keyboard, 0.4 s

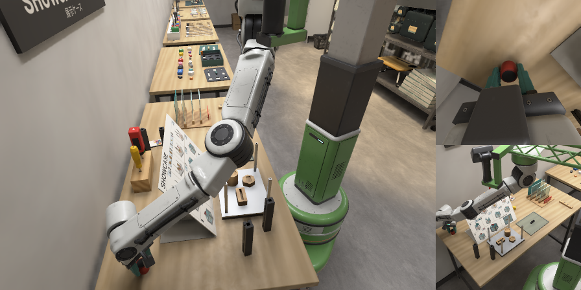R -262 740 389, 0 100 1, 55 0 83, 39. Base. Camera 768, -2 60 80, 100 4 0

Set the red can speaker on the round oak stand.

> r4 x39
